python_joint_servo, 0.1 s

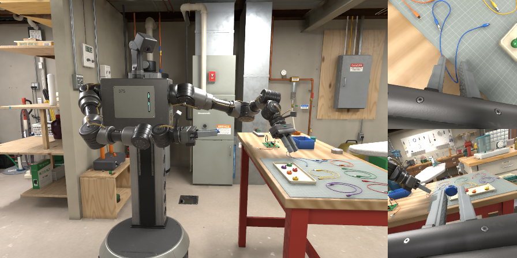R joints 61 -20 -80 66 -3 3 -123, 460 406 986, 8 99 9, 100 -8 -1, 19. L joints -51 62 76 105 -76 -25 -77, 319 756 890, 53 35 -77, 56 -83 0, 22. Torso joints 637. Camera 1358 374 1144, -99 -5 -16, -5 100 0
right.servo_j([1.056, -0.344, -1.389, 1.153, -0.057, 0.052, -2.150])
right.gripper.move(0.019)
left.servo_j([-0.891, 1.084, 1.320, 1.832, -1.320, -0.434, -1.342])
left.gripper.move(0.022)
torso.move(0.637)

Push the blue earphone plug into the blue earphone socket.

right.gripper.move(0.000)
left.servo_j([-0.872, 1.114, 1.337, 1.764, -1.298, -0.341, -1.486])
